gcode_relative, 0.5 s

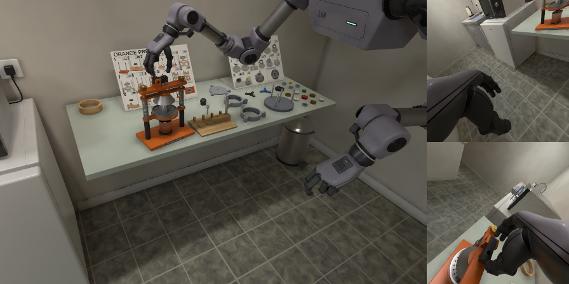R 538 -356 1088, 1 0 -100, 95 31 1, 52, tips 15 12 125, 23 78 126, 5 78 126, -11 40 66, -27 38 60. L 201 256 948, -14 -15 -98, -99 10 12, 59, tips 15 -9 124, 24 -84 125, 5 -84 126, -11 -40 66, -27 -37 60. Base. Camera 713 649 1479, -31 -75 -58, -94 35 6

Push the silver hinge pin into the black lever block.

T1 G91 G1 X-23.7 Y-40.6 Z14.2 A-0.1 B0.3 C-11.9 S36.0
T1 M100 (thumb) 0.0 7.8 -0.9
T1 M100 (index) 0.1 -4.6 -1.0
T1 M100 (middle) 0.0 -7.4 -1.0
T1 M100 (ring) 0.5 0.3 -1.5
T1 M100 (little) -0.4 -0.1 -1.1
